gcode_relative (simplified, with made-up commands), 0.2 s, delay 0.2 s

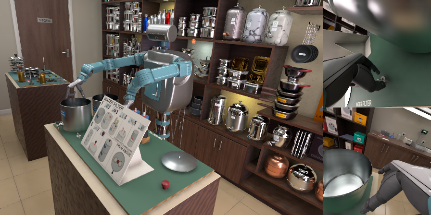R 649 -153 169, 5 36 -93, 98 -18 -1, 71, tips 16 -13 123, 15 104 124, 6 43 75. L 368 82 45, -15 31 -94, -90 -43 0, 15, tips 14 -25 125, 15 -67 125, 7 -45 66. Base. Camera 1022 1258 632, -59 -74 -34, -80 60 7

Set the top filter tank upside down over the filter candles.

T1 G91 G1 X-13.8 Y-15.8 Z33.7 A1.0 B-0.2 C0.5 S71.0
T2 G91 G1 X6.7 Y-4.8 Z33.7 A-3.4 B-1.6 C-1.5 S51.2
T2 M100 (thumb) -0.3 11.0 0.1
T2 M100 (index) -0.1 -11.5 0.1
T2 M100 (middle) 0.0 0.4 3.8
